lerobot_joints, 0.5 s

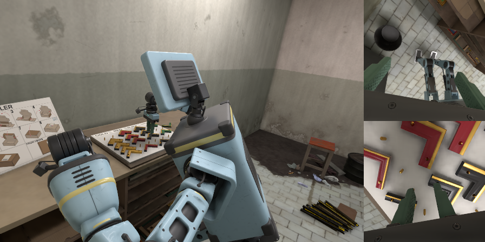R joints 116 72 -70 116 -85 104 -6, 437 -378 955, 0 0 -100, 76 -65 0, 32. L joints 132 84 -72 118 -62 105 -138, 371 382 1043, 1 -26 -97, 0 -97 26, 110. Torso joints 355. Base. Camera 64 816 1486, 14 -93 -34, -98 -19 11
{"right_j1.pos": 115.9, "right_j2.pos": 72.4, "right_j3.pos": -70.3, "right_j4.pos": 115.5, "right_j5.pos": -84.8, "right_j6.pos": 104.4, "right_j7.pos": -5.7, "right_grip.pos": 29, "left_j1.pos": 131.8, "left_j2.pos": 84.0, "left_j3.pos": -71.8, "left_j4.pos": 117.8, "left_j5.pos": -62.3, "left_j6.pos": 105.1, "left_j7.pos": -138.3, "left_grip.pos": 100, "t1.pos": 354.6, "forward.pos": 0.0, "left.pos": 0.0, "turn_left.pos": 0.0}

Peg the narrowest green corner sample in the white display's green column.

{"right_j1.pos": 112.4, "right_j2.pos": 85.2, "right_j3.pos": -67.7, "right_j4.pos": 106.8, "right_j5.pos": -86.9, "right_j6.pos": 103.6, "right_j7.pos": -47.1, "right_grip.pos": 29, "left_j1.pos": 131.8, "left_j2.pos": 84.0, "left_j3.pos": -71.8, "left_j4.pos": 117.8, "left_j5.pos": -62.3, "left_j6.pos": 105.1, "left_j7.pos": -138.3, "left_grip.pos": 100, "t1.pos": 354.6, "forward.pos": 0.0, "left.pos": 0.0, "turn_left.pos": 0.0}
